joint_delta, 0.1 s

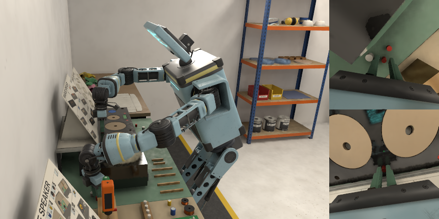R joints 112 14 -94 77 89 -85 63, 551 -42 146, -1 0 -100, -1 100 0, 12. L joints 98 39 -90 50 91 -80 41, 595 394 26, -12 -5 -99, -50 87 1, 27. Torso joints 425. Base. Camera 592 1536 835, -23 -91 -34, -97 23 3

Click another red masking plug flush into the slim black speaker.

R498500499501498502502488 L500500500499500500500500
